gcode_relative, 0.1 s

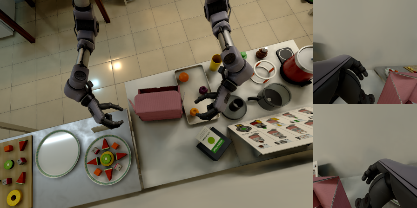R 553 -175 207, 6 82 -57, 100 -1 9, 45, tips 15 17 124, 23 76 125, 5 77 126, -11 40 66, -27 37 59. L 553 170 207, 4 -82 -57, -100 1 -9, 44, tips 15 -17 124, 23 -76 125, 5 -76 125, -11 -40 66, -27 -37 59. Base. Camera 750 48 938, -31 -7 -95, 7 99 -10

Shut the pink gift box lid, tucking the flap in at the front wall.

T1 G91 G1 X0.1 Y2.8 Z0.2 A0.0 B0.0 C0.0 S45.0
T2 G91 G1 X0.0 Y-2.0 Z0.2
